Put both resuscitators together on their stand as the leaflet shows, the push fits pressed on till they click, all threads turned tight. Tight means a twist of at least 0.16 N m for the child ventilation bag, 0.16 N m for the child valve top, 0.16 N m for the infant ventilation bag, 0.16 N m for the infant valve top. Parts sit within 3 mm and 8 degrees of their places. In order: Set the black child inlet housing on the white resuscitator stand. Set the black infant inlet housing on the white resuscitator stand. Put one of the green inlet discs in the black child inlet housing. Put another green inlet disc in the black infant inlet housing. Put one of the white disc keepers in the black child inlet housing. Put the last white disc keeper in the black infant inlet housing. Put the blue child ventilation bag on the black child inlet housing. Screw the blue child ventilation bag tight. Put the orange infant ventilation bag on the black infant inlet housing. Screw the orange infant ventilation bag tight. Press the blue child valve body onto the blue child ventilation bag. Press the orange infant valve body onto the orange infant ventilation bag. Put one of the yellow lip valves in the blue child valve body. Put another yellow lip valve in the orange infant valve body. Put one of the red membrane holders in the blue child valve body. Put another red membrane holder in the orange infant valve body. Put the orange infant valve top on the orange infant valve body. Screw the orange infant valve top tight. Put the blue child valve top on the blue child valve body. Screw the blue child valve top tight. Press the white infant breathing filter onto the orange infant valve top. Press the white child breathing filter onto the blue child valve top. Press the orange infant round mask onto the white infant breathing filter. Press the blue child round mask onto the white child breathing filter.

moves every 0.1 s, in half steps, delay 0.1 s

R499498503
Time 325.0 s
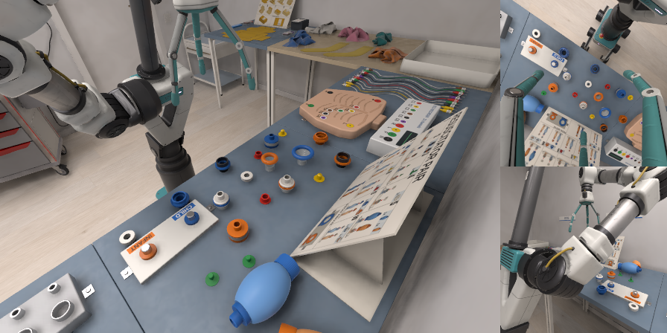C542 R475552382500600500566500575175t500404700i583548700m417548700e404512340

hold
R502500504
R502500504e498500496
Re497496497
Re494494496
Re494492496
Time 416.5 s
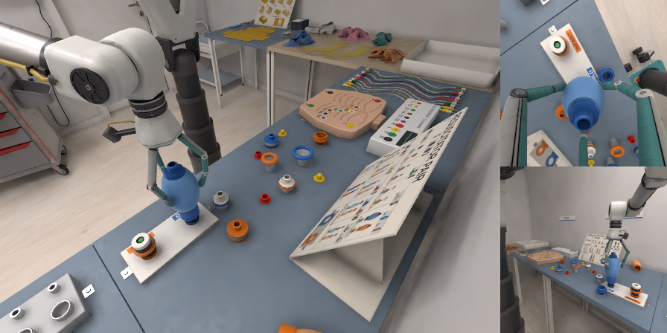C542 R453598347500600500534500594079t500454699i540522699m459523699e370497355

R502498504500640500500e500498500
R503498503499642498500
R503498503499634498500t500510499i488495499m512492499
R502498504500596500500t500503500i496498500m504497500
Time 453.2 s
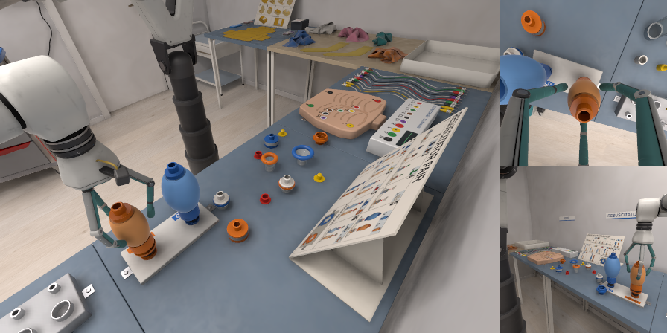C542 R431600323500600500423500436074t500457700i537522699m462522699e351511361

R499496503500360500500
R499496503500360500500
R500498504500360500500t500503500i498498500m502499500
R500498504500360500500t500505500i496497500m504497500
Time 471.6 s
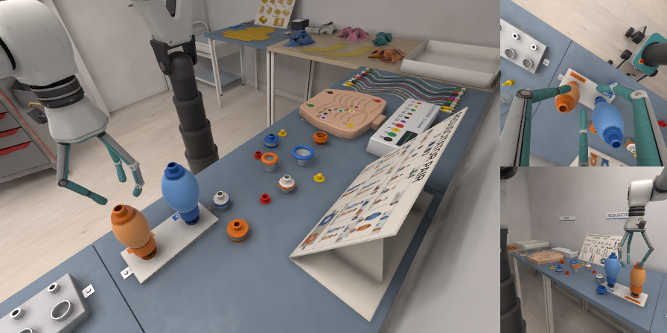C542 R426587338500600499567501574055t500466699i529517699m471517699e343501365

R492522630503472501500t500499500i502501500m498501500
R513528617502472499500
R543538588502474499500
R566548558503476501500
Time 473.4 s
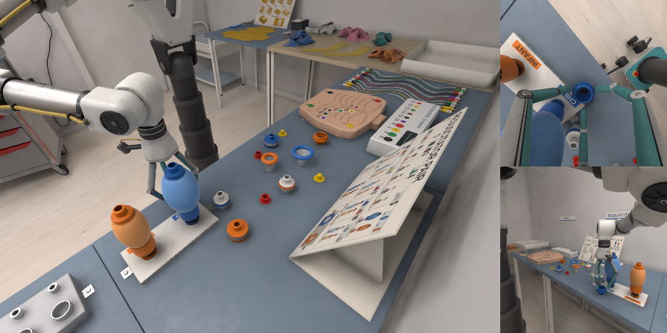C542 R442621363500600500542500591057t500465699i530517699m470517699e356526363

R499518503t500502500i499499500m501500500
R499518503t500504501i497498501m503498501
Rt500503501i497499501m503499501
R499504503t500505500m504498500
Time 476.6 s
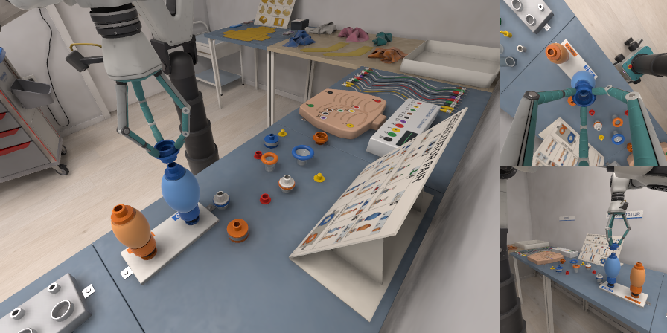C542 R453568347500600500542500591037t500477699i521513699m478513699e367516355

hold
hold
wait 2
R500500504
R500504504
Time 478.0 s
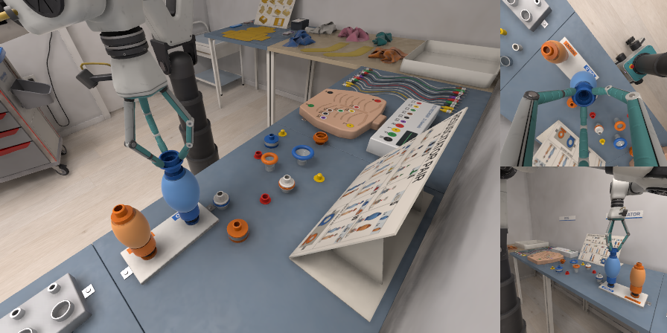C542 R453574347500600500542500591037t500476699i521513699m478513699e366518356

R502512504
R502514504i486491496m517491495
R501518502t500514497i483490495m519490494
R499522503t500516496i481489494m521489493
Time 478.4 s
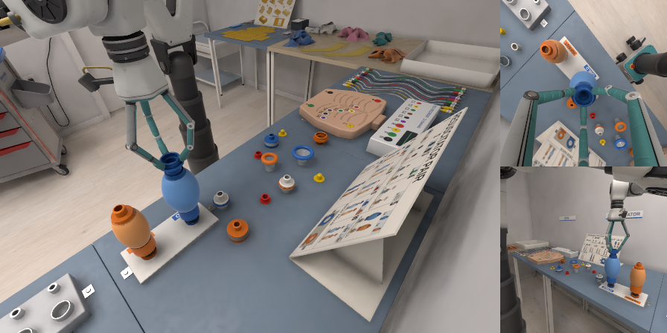C542 R453575347500600500542500591036t500476699i521512699m478512699e366518356

R499528503t500518495i480488493m521488493
R499530503
R501498502500500500500
hold
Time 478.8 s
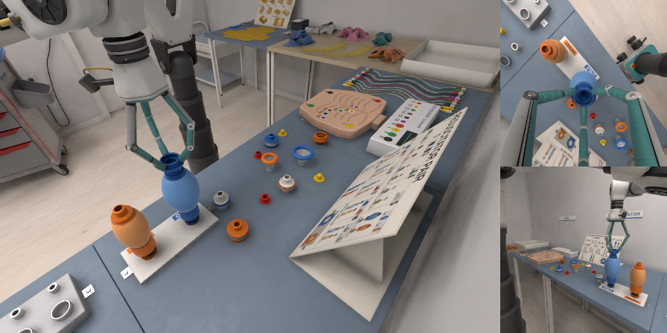C542 R453576347501600499542501591036t500476699i521512698m478512698e366518356

hold
hold
hold
hold
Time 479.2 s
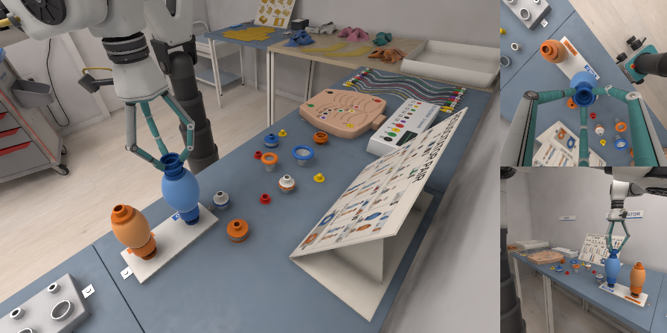C542 R453576346500600500542500591036t500477699i521512698m478513699e366518356

R500496504
R500492504
Rt500514497i483490495m518489495
R500492504t500511497i486491496m515491496
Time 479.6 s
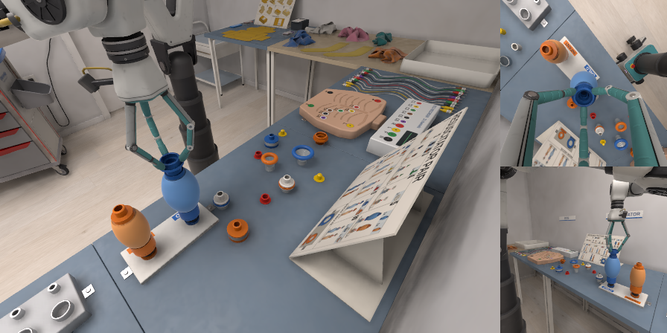C542 R453576346500600500542500591036t500477699i521512698m478513699e366518356

Rt500513497i483490495m517490495
Rt500515496i481489494m519489494
Rt500517495i479488493m522487492
hold
R500496504
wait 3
Rt500510497i488493496m513492496
R500494504t500502500i498499500m502499500
Rt500499500i501500500m499500500
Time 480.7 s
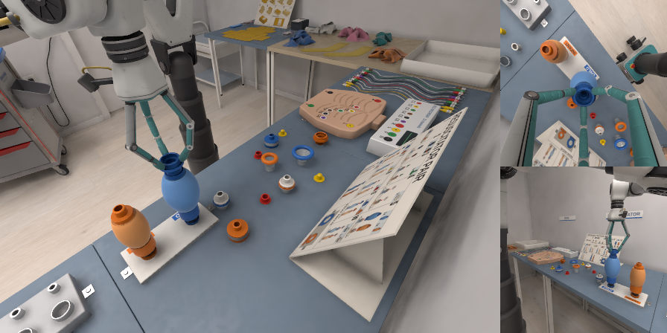C542 R453575347501600500542500591037t500476699i521513699m478513699e366518356

R503490505t500499500i501501500m499501500
R509478509t500498500i502501500m499501500
R518466518t500501500i499500500m501500500
R541470535t500496500i503502500m496502500
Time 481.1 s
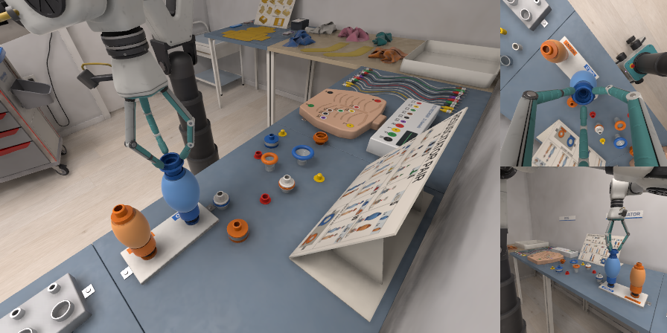C542 R454573347501600499542500591041t500473699i523514699m476514699e366518356

R564484555t500492500i507504500m494503500e562514484
R587502572501502502500m494503500e581508479
R600514581501504502500m497502500e597508479
R607524587500508500500e604506483
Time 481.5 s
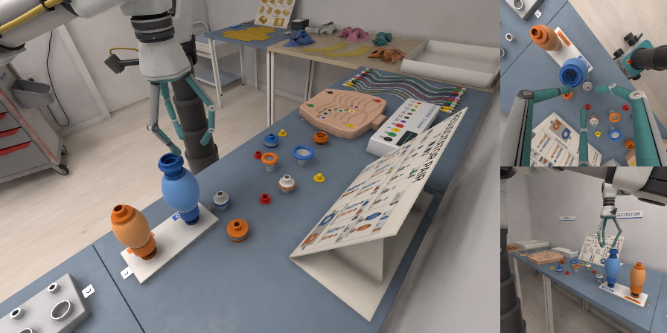C542 R465572356500600500543500590055t500466699i529517699m471517700e377520353

R608528588500510500500e606508488
R608532588500512500500e611516497
R606532589500514500500e614514502
R606536589499516498500e612512508
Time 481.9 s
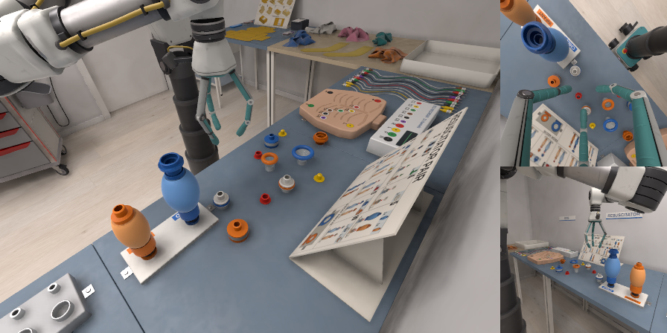C542 R483577371499600500548500588056t500466699i530518699m470517700e396521351

R606536589499516498500e614516516
R606538589499516498500
R607538587499516498500
R606540587499518498500
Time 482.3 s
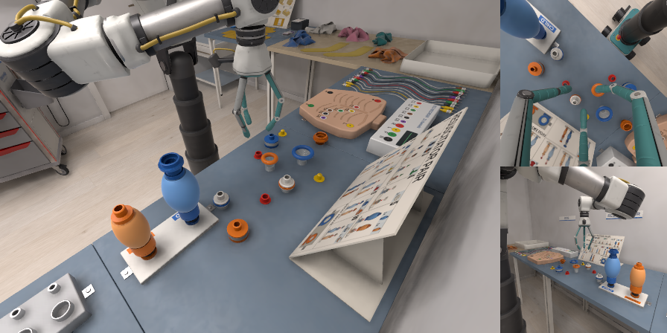C542 R501583385499600499556501583056t500466699i530518699m470517700e417524354

R606540587500518500500
R606542587502516499500
R606544587501516497500
R603546587499514498500
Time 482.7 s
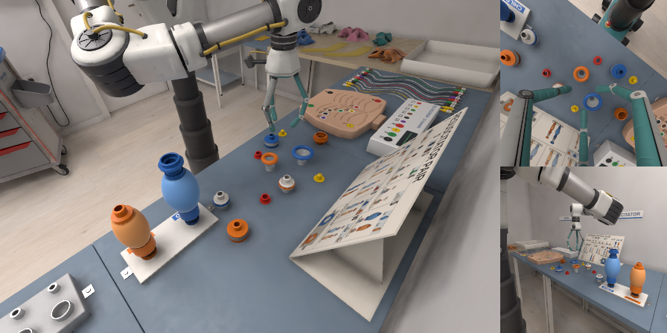C542 R519591400499600500564501577056t500466699i530518699m470517700e437530363

R603546587499512498500
R605548586499510498500
R604552584
R601558583499504498500
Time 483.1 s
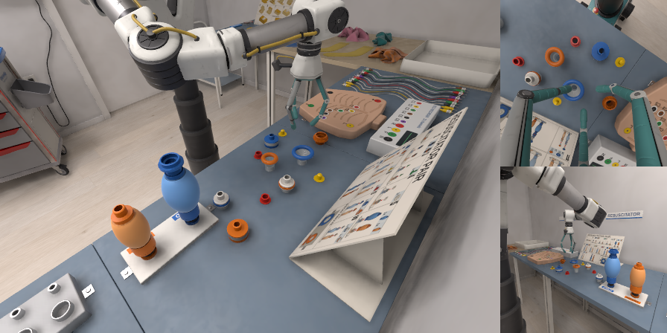C542 R537599414499600500570501572056t500466699i530518699m470517700e455533375

R596564581e578520599
R587572572
R572578562
R549572542
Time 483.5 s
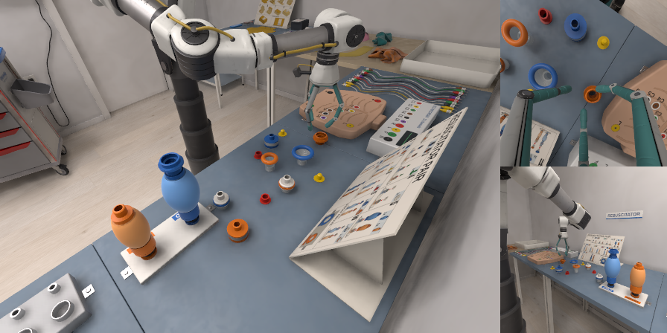C542 R553611427499600500571501571056t500466699i530518699m470517700e469536392

R526562525
R510540511
hold
hold
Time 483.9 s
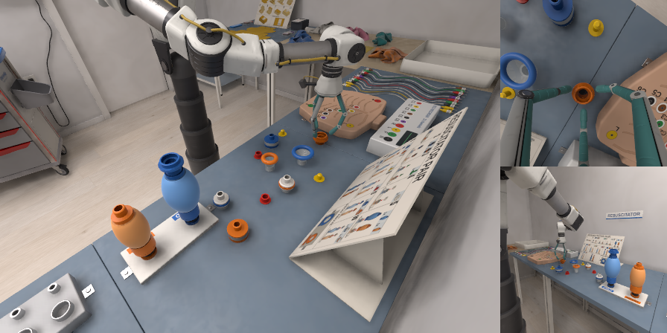C542 R558621431499600500571501571056t500466699i530518699m470517700e474538402

hold
hold
R500508500t500502500i498499500m502499500
R501516497t500506499i492495499m508495498
R502518499t500504500i496497500m504498500
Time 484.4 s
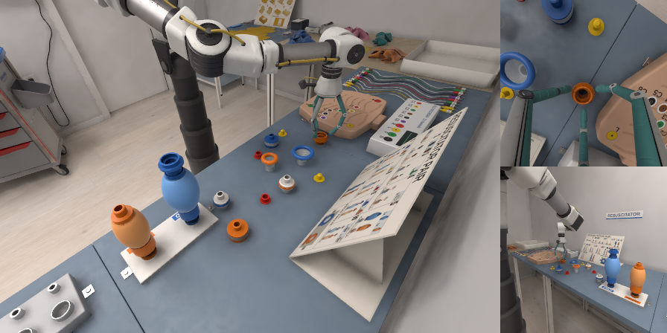C542 R558621431500600500571500571056t500466699i530518699m470517700e474539402

R500514500t500504500i496497500m504498500
Rt500503501i497498501m502499501
Rt500504500m504498500
Rt500505500i496498500m504498500
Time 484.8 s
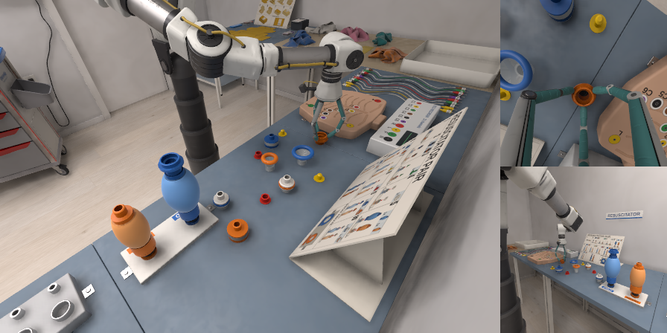C542 R558624431500600500570500571042t500472699i524514699m476514699e474539403

Rt500501500i499499500m501500500
Rt500506498i491495497m508495497
Rt500513496i483490494m516490495
Rt500517495i478487492m521487493
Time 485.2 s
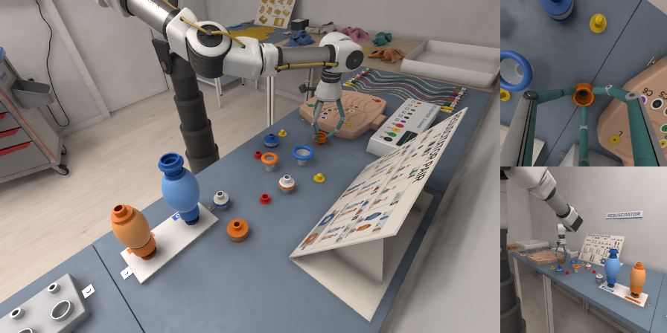C542 R558624431500600500570500571039t500474699i523513700m477513699e474539403

R499494503m521488493
R498476496
R494454485m521489493
R486438460
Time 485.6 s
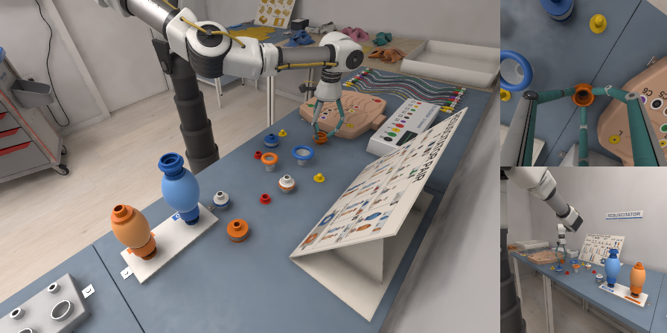C542 R558623430500600500571500571037t500475699i521512699m478512699e474539403

R476432431
R467434405
R461438389
R457444381
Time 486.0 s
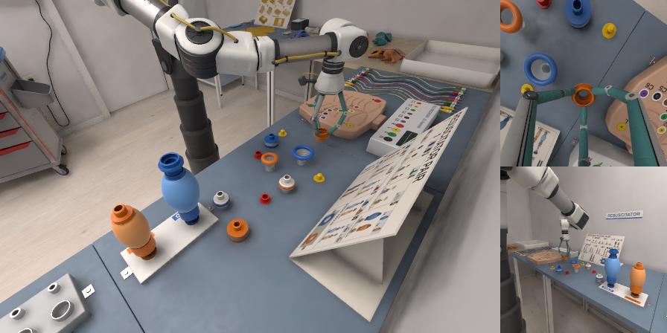C542 R555613420500600500571500571037t500475699i521512699m478513699e470536393

R454448380
R451454379
R449454378
R447456379
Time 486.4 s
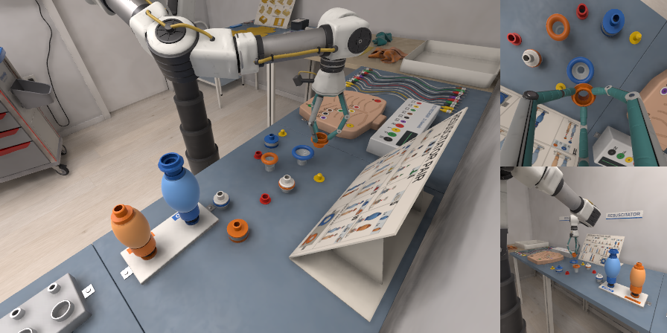C542 R548604399500600500571500571037t500475699i521512699m478513699e460532379

R443458381
R440458383
R434460385
R427460389
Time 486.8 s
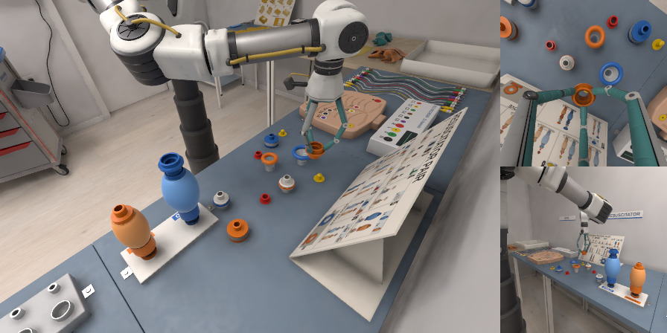C542 R539597378500600500570500571037t500475699i521512699m478513699e450528368

R422460392
R416458397
R410460403
R401462412
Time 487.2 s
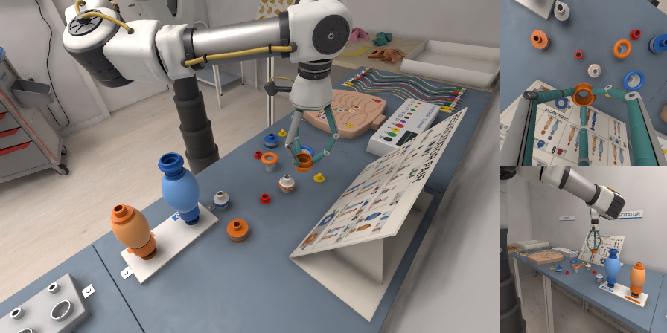C542 R526591359500600500571500571037t500475699i521512699m478513699e436524360

R394462420e402488467
R387462428
R381464435t500515496m522489493
R379464443
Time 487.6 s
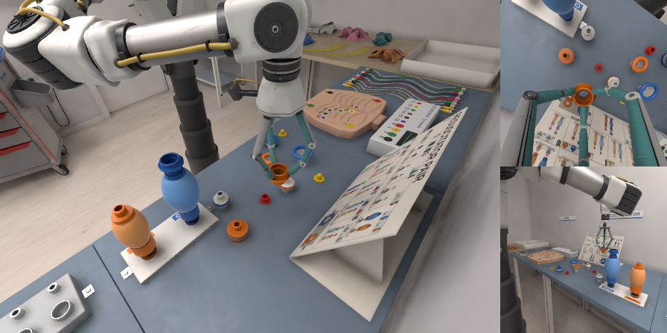C542 R508585344500600500571500571037t500475699i521512699m478513699e420521353

R373466450
R371468458
R369468464
R367470469
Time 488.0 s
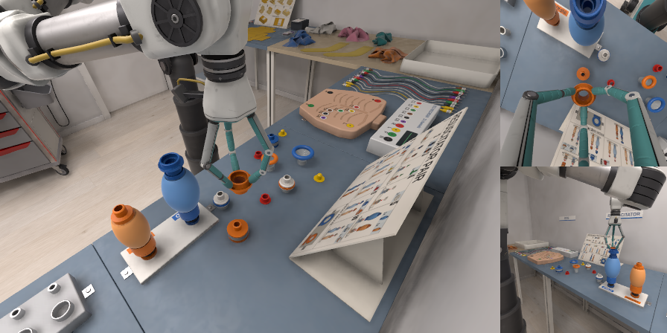C542 R487580334500600499570500571037t500475699i521512699m479513699e400518350

R366470472
R364472475
R363474478
R362478481
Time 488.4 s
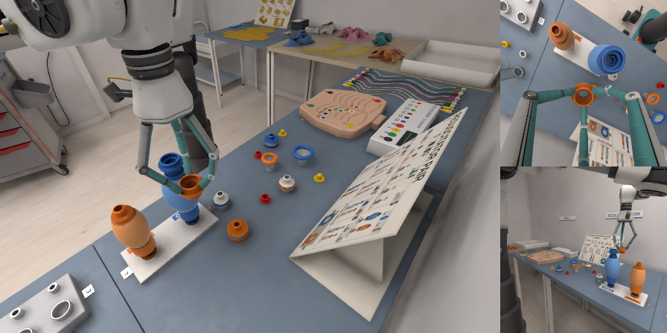C542 R465575328500600499570500571037t500475699i521512699m479513699e379513351

R365482482
R376490485
R391500489
R423516495
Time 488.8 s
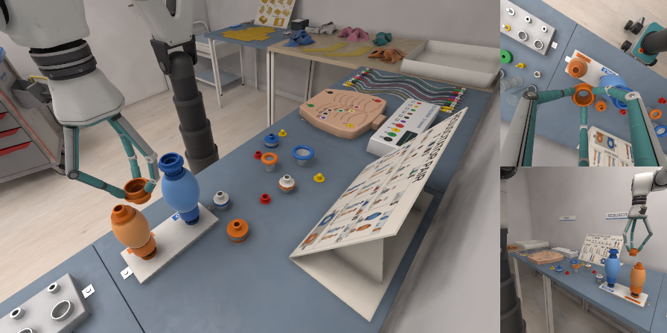C542 R442572324500600499571500571037t500475699i521512699m479513699e359506357

R452526498
R478522500
hold
hold
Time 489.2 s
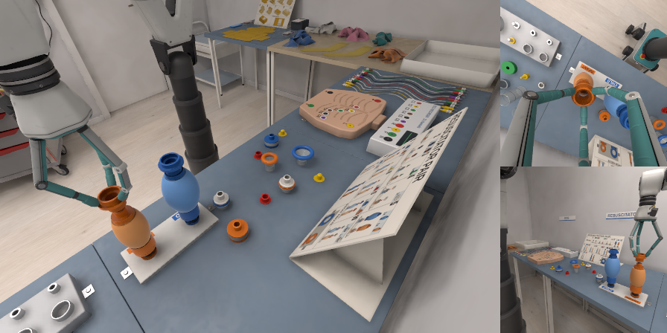C542 R431576323500600500570500571037t500475699i521512699m479513699e350502361

hold
hold
R502500504
R503502505
R500506504
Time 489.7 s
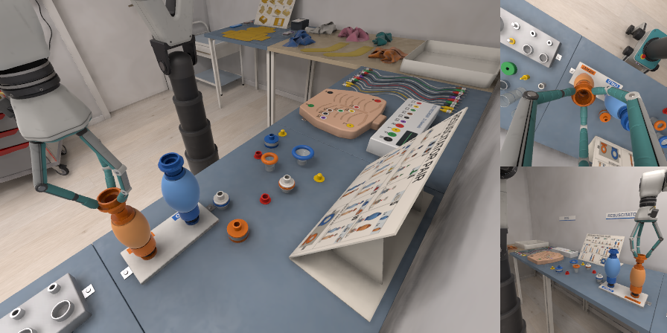C542 R431577323500600500571500571037t500475699i521512699m479513699e350502361

R500508504
R500510504
R500512504
R501512502
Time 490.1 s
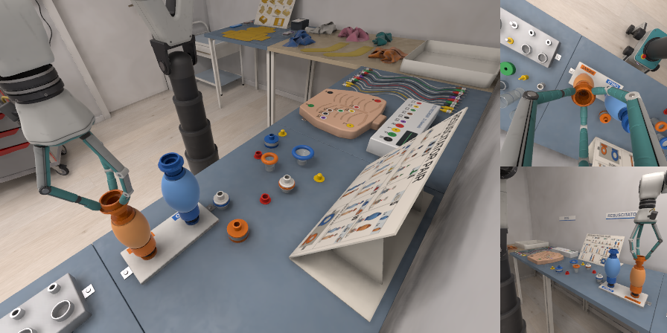C542 R431579323500600500571500571037t500475699i521512699m479513699e350503361

R501512502
R501512502
R500512504
R500512504i478489493
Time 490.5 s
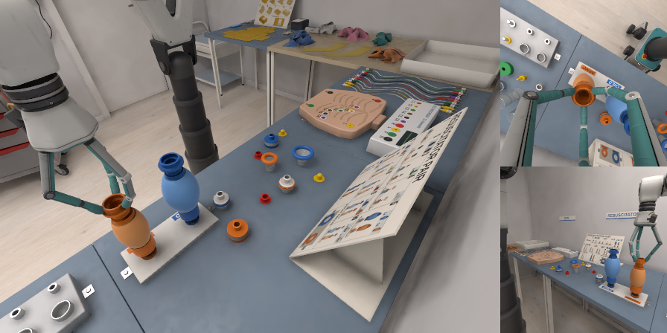C542 R431581323500600500571500571037t500475699i521512699m479513699e350503361

R500512504
R499516503
R499520503500500500500
R499526503
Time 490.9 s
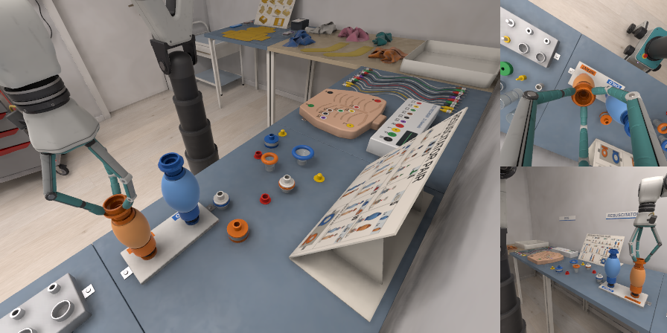C542 R431582323500600499571500571036t500475699i521512699m479513699e350504361

R499528503i479488493m520488493
R500500500500500500500
hold
hold
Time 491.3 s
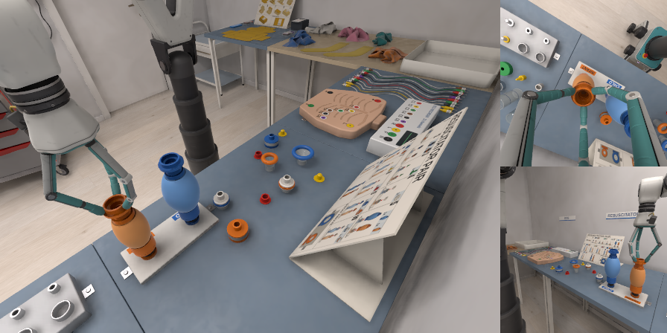C542 R431582323500600500571500571036t500475699i521512698m479512699e350504361

hold
hold
hold
R500496504
R500492504
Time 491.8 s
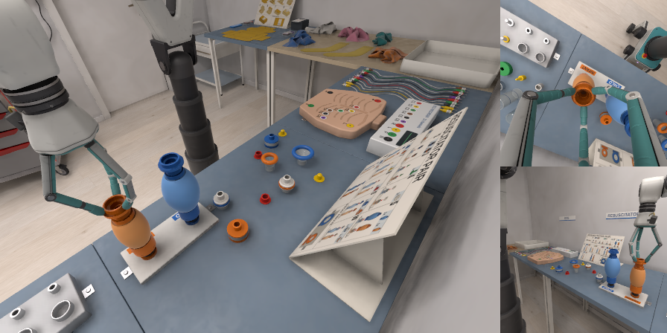C542 R431582323500600500571500571036t500475699i522512699m479513699e350504361

hold
hold
hold
Rt500508498i489494497m510494497
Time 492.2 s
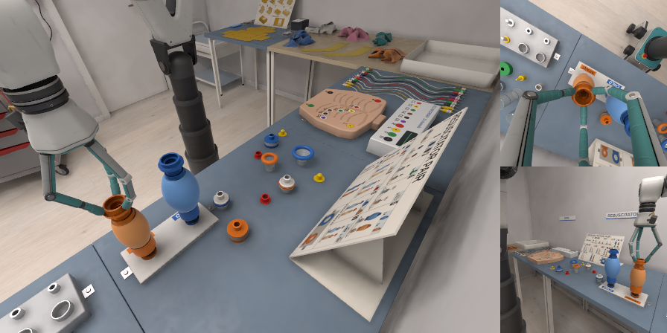C542 R431582323500600500571500571037t500475699i522512699m479513699e350503361

Rt500501500i500500501m501500500
Rt500499500i501500500m499500500
R501492502t500498500i501500500m499501500
R504480498t500498500i501501499m499501500
R512468492t500500501i497499500m502499500
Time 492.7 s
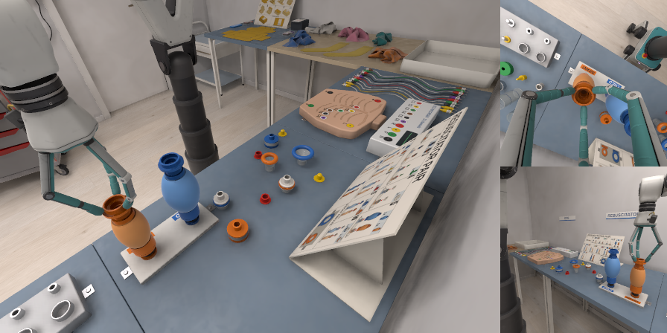C542 R431581323501600500571500571041t500473699i524513700m477514699e350503361

R528466476t500505499i491496498m507495498
R552476465t500510498i487493497m512492497
R579494466501496502500t500501500i500500501m500500501
R603508477501492502500t500501502i502501502m498501502
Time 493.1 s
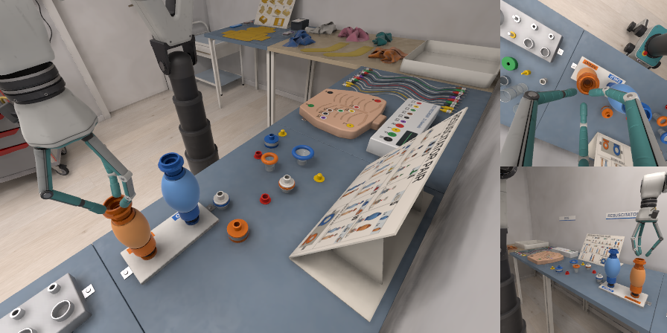C542 R436577318501600500571500571023t500480698i514508697m486508697e354505359

R617520501500486500500t500501501i499499501m501499501
R624528522498482501500t500501500i500500501m500500501
R621532543497476499500t500501500i501500500m499500500
R620534555497470499500
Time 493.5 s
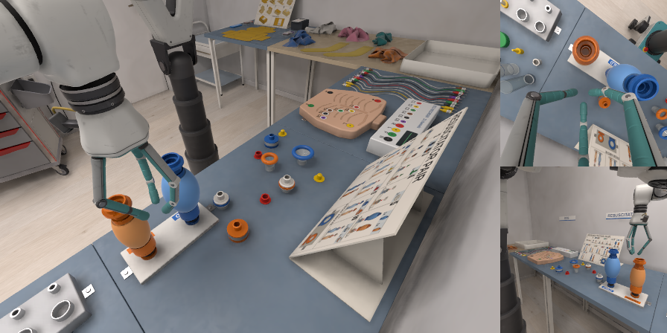C542 R456581318500600501565500576026t500479699i516509700m484509699e372513353

R618534563499466498500m499501500
R615536567500464500500
R613536570500462500500
R610536574499460498500
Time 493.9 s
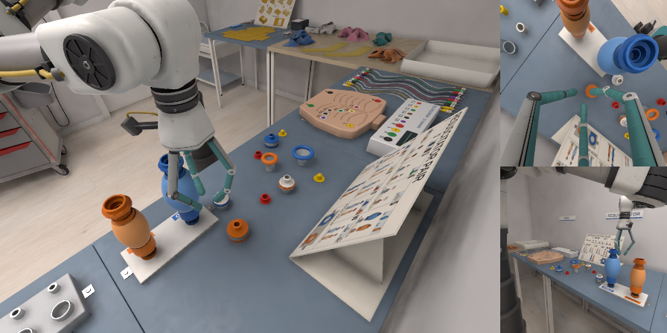C542 R476587328500600500548500588029t500479700i518510699m482511700e388519351

R607536578499458498500
R605536579499458498500
R605538579500458500500
R605538579500460500500
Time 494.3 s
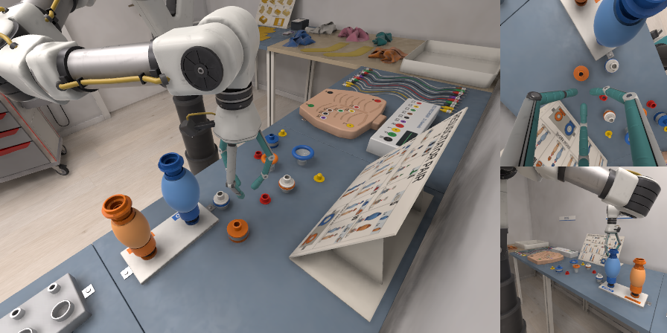C542 R494594341500600500526500597029t500479700i518510699m482511700e404524352

R605538581500462500500
R605538581499466498500
R603540582497470499500
R603540582499474498500
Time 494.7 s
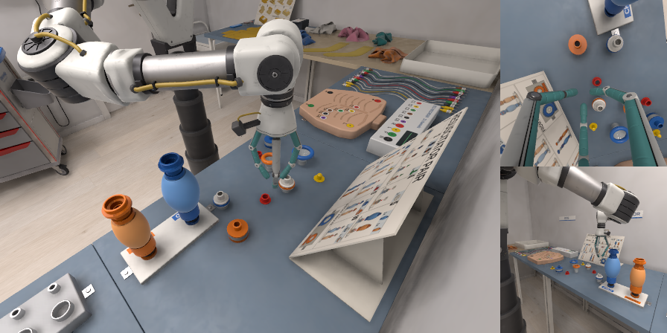C542 R512601354500600500504500600029t500479700i518510699m482511700e421528356

R601542583499480498500
R600542581499486498500
R598546582
R597548580499496498500
